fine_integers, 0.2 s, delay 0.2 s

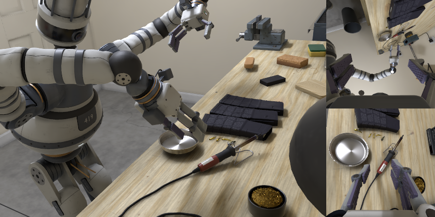R 529 -122 105, 31 49 -81, 94 -4 33, 50. L 359 239 207, 19 -83 -52, 94 1 33, 120. Camera 853 -731 499, -48 76 -43, 86 50 -9
52936,-12205,10482,-19815,-20890,-9055,4998,35943,23920,20681,16607,13958,-5592,11999

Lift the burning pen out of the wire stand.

55524,-11909,8721,-23770,-13140,-8359,4998,35948,23915,20715,16604,13946,-5596,12000
